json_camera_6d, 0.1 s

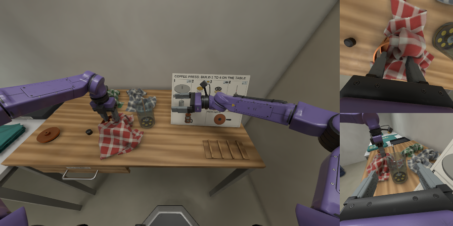R 30 -53 565, -97 -1 25, 19 -69 70, 94. L -306 28 596, 0 71 71, 100 0 0, 47. Base. Head 0 45. Camera 1404, 0 -71 -71
{"right": {"position": [0.030, -0.053, 0.565], "rotation": [-0.168, -0.721, -0.672, 0.190, -0.693, 0.695], "gripper": 0.094}, "left": {"position": [-0.306, 0.028, 0.596], "rotation": [-0.004, -0.706, 0.708, 1.000, -0.003, 0.003], "gripper": 0.047}, "base": [0.000, 0.000, 0.000], "head": [0.001, 0.787]}

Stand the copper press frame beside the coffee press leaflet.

{"right": {"position": [0.030, -0.053, 0.565], "rotation": [-0.168, -0.721, -0.673, 0.190, -0.693, 0.695], "gripper": 0.094}, "left": {"position": [-0.307, 0.009, 0.575], "rotation": [-0.003, -0.707, 0.708, 1.000, -0.002, 0.002], "gripper": 0.047}, "base": [0.000, 0.000, 0.000], "head": [0.003, 0.786]}
